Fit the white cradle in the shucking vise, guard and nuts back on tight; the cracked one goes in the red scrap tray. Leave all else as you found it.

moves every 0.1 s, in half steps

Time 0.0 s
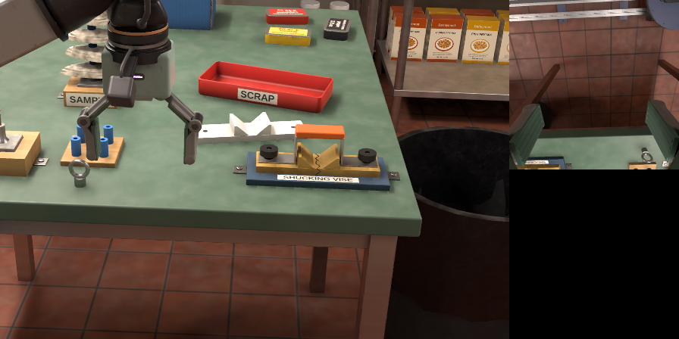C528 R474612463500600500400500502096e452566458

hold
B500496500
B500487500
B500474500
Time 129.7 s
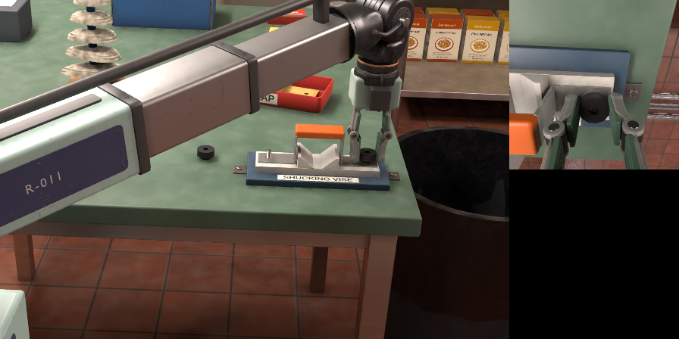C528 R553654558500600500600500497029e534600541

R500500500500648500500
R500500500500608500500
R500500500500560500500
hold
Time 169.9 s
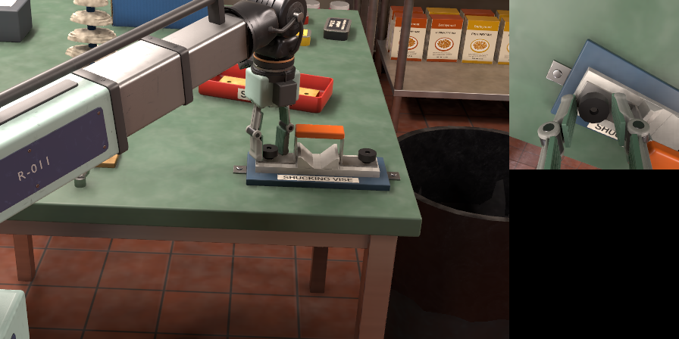C528 R513654558500600500580500560036e497600539

R500500500500344500500
R500500500500344500500
R500500500500346500500
R500500500500346500500
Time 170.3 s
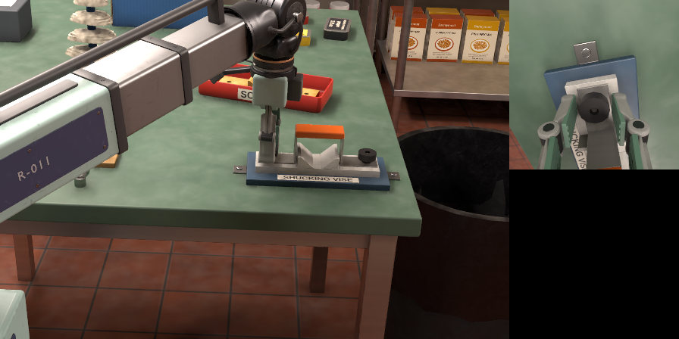C528 R513654558500600500504500600036e497600539

R500500500500346500500
R500500500500344500500
R500500500500344500500
R500500500500344500500
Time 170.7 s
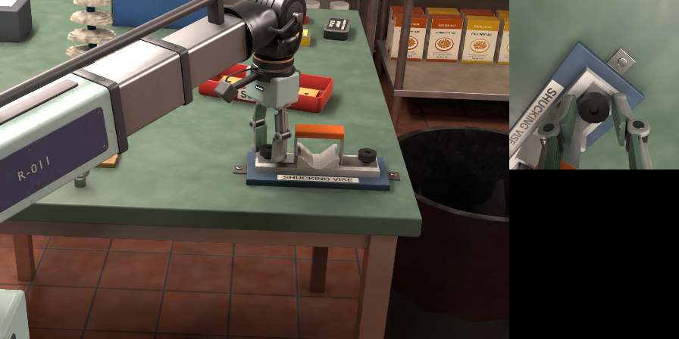C528 R513654558500600500426500567036e497600539

R500500500500354500500
R500500500500394500500
hold
R500500500500478500500
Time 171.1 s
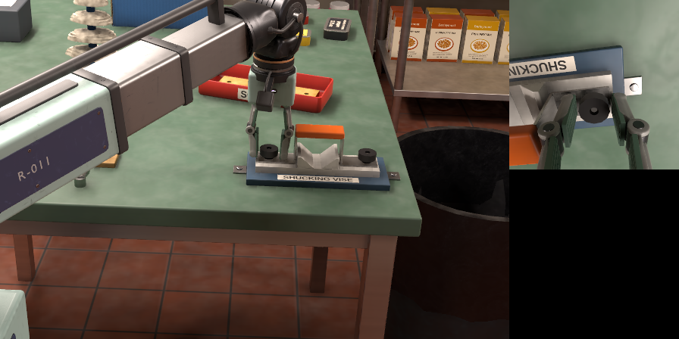C528 R513654558500600500400500507036e497600539

hold
hold
hold
R499500501500504500464
R499500501500514500500
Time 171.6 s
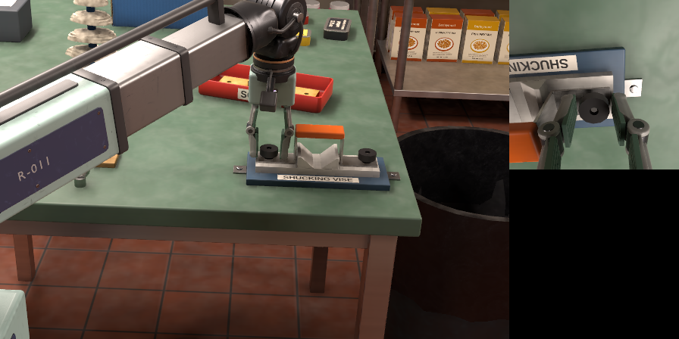C528 R513654558500600500400500504036e497600539

R500500500500554500500
R500500500500596500500
R500500500500630500500
R500500500500644500500
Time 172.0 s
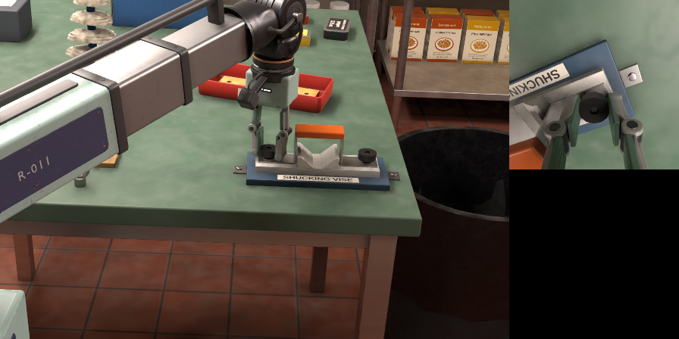C528 R513654558500600500411500546027e497600539

R500500500500650500500
R500500500500652500500
R500500500500652500500
R499500501500650500500
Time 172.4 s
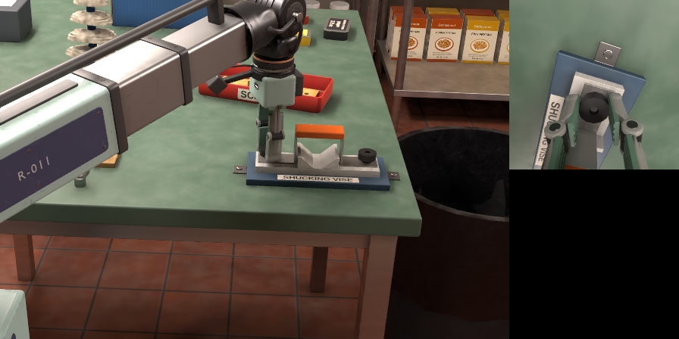C528 R513654558500600500476500597027e497600539

R499500501500650500500
R499500501501650501500
R499500501501652501500
R499500501501654501500
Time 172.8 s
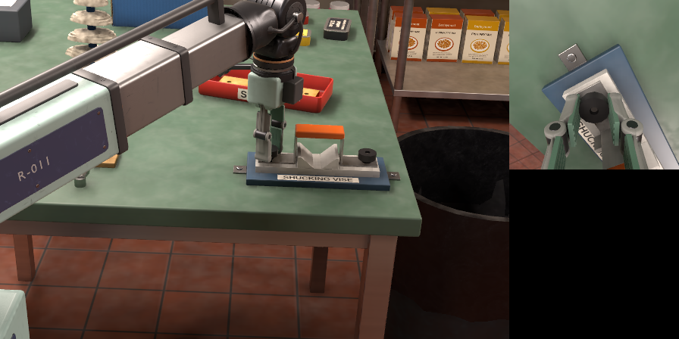C528 R513654558500600500557500582027e497600539

R499500501500656500500
R499500501500648500500
R500498500500608500500
R500498497501562499500
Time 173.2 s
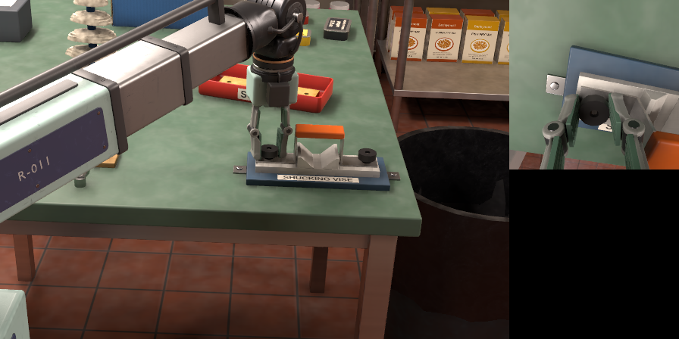C528 R513654558500600500598500518029e497600539

hold
hold
hold
hold
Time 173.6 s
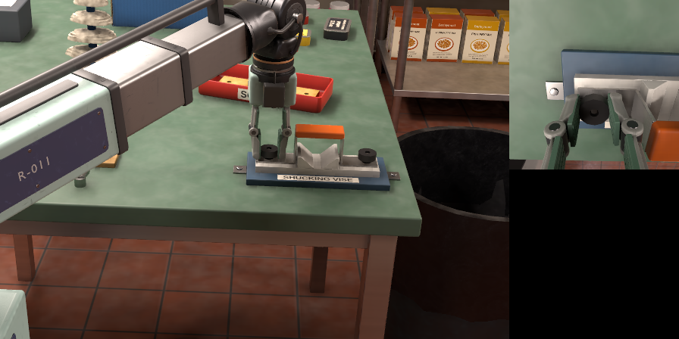C528 R513654558500600500600500506028e497600539

R499498499500530500500
R499498499500554500500
R499498499500552500500
R499498499500532500500
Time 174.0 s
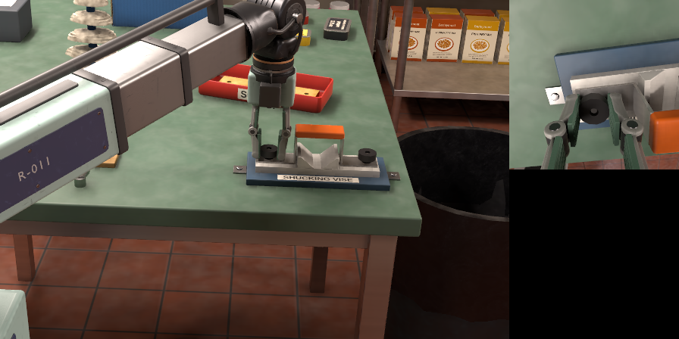C528 R513654558500600500599500487028e497600539

hold
hold
hold
R499498499500506500510
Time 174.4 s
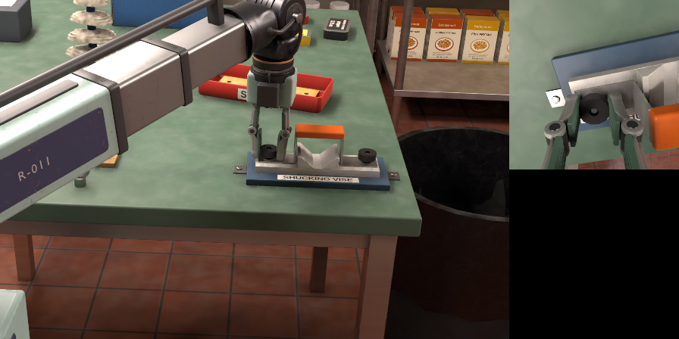C528 R513654558500600500598500482027e497600539

R499498499500506500508
hold
R500498500
R501496501
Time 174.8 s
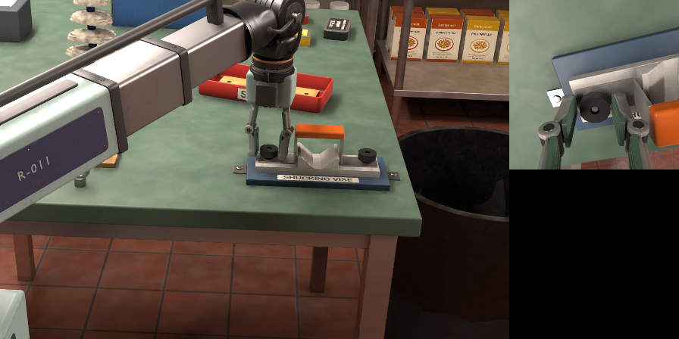C528 R513654558500600500598500480036e497600539

R501478501
R500454500
R500424500
R500402500
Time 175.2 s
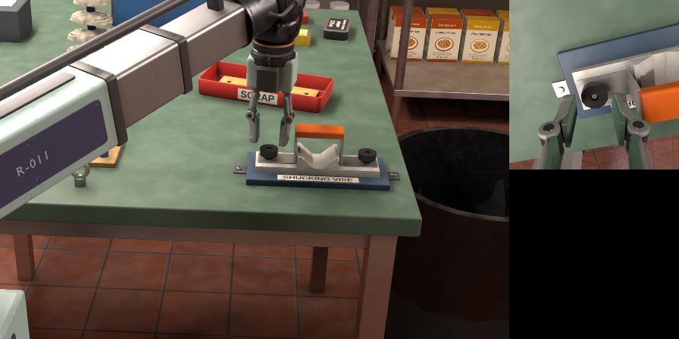C528 R513646558501600500598500480036e497595539

R500390500
R500388500
R499402499
R500424500
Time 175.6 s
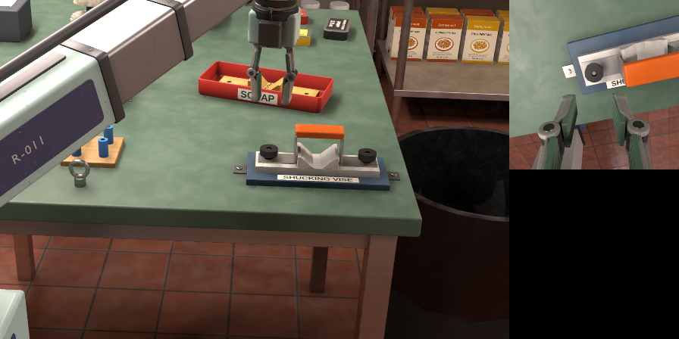C528 R513628558501600500598499480036e497579539

R500454500
hold
hold
hold
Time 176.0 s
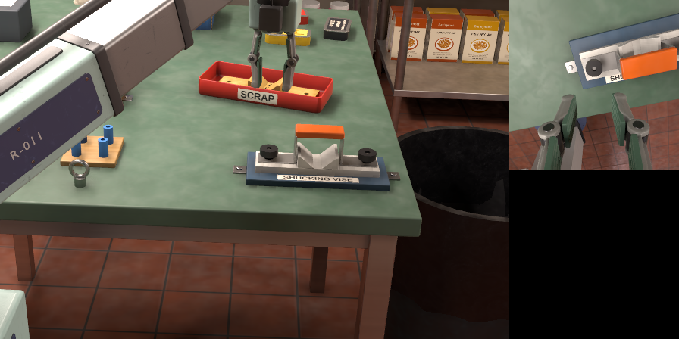C528 R513624558500600500598500480036e498574539

hold
hold
hold
hold
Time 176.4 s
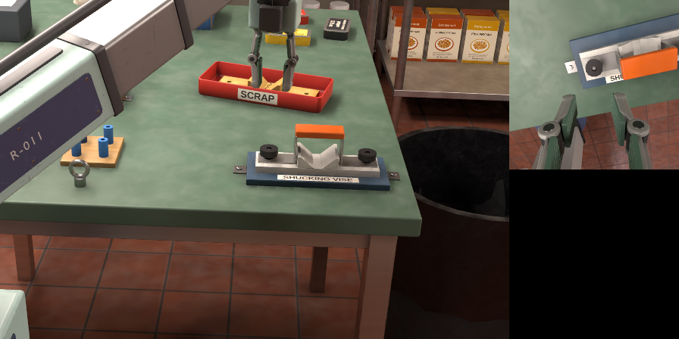C528 R513624558500600500598500480036e498574539

hold
hold
hold
hold
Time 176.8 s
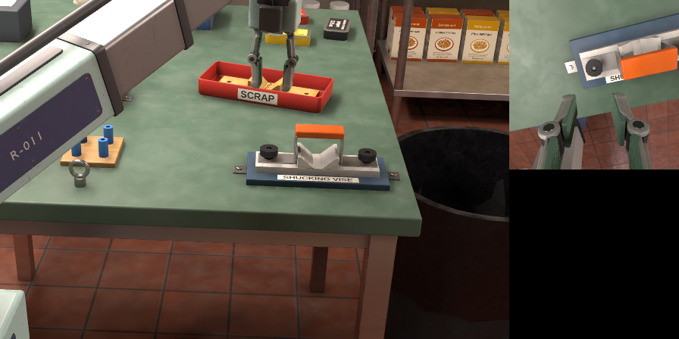C528 R513624558500600500598500480036e498574539

done
